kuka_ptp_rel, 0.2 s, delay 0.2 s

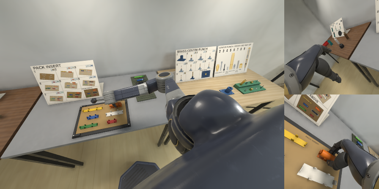R joints 35 72 -102 88 34 -78 94, 556 -170 37, 0 0 -100, 88 -48 0, 20, tips 15 28 124, 23 63 125, 6 63 124, -10 43 56, -22 42 51. L joints 20 35 13 118 -1 -94 -8, 483 427 254, 33 18 -93, -82 -43 -37, 96, tips 15 12 123, 21 -106 124, 4 -106 125, -13 -107 122, -28 -104 102. Torso joints 628. Base. Head -40 48. Camera 92 -50 628, 51 -43 -74, -64 -77 0

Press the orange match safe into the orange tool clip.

R: PTP_REL {A1 0.07, A2 -0.03, A3 0.00, A4 0.40, A5 -0.14, A6 -0.27, A7 0.21}
R: GRIP(5.3)
L: PTP_REL {A1 0.08, A2 -0.07, A3 0.08, A4 0.22, A5 0.14, A6 -0.12, A7 -0.08}
